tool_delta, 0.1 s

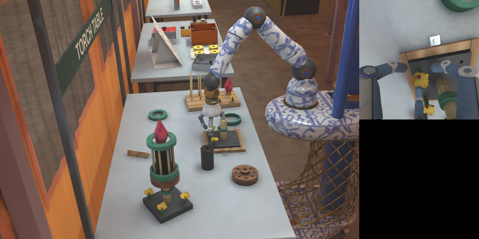R 97 944 1569, -1 100 1, 76 1 -65, 54, tips 0 -35 136, 30 17 136, -30 17 136. Base. Camera 985, -3 49 87, 100 6 0

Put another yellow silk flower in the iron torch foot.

R504499472500500502501t500500500i500500500m500500500
